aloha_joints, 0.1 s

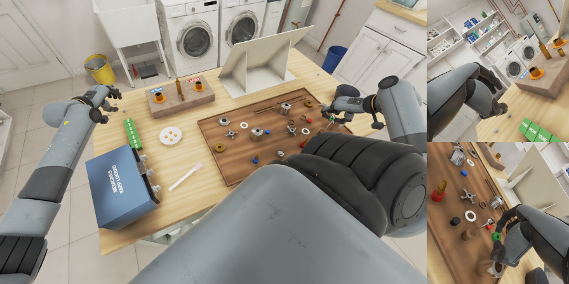R joints -42 41 57 86 91 -69 -71, 151 -738 81, 9 -16 -98, 99 14 6, 7, tips 17 29 107, 25 61 109, 6 45 64, -13 42 57. L joints 51 14 -42 65 48 -29 -5, 744 -79 148, 33 -33 -88, -62 63 -47, 32, tips 17 -23 124, 26 -71 125, 6 -71 124, -15 -71 121. Torso joints 772. Base. Head -40 57. Camera 104 -46 634, 42 -36 -83, -65 -76 0
[0.882, 0.246, -0.737, 1.131, 0.833, -0.511, -0.082, 0.33, 0.017, -0.023, 0.124, 0.026, -0.071, 0.125, 0.006, -0.071, 0.124, -0.015, -0.071, 0.121, -0.736, 0.712, 1.002, 1.495, 1.586, -1.205, -1.239, 0.08, 0.017, 0.029, 0.107, 0.025, 0.061, 0.109, 0.006, 0.045, 0.064, -0.013, 0.042, 0.057, 0.772, 0.000, 0.000, 0.000, -0.703, 0.987]

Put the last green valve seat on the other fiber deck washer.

[0.883, 0.245, -0.737, 1.127, 0.835, -0.510, -0.084, 0.33, 0.017, -0.022, 0.124, 0.026, -0.071, 0.125, 0.006, -0.070, 0.125, -0.015, -0.071, 0.121, -0.767, 0.719, 1.012, 1.647, 1.562, -1.204, -1.087, 0.00, 0.018, 0.033, 0.106, 0.024, 0.055, 0.106, 0.006, 0.045, 0.064, -0.013, 0.043, 0.057, 0.772, 0.000, 0.000, 0.000, -0.703, 0.987]
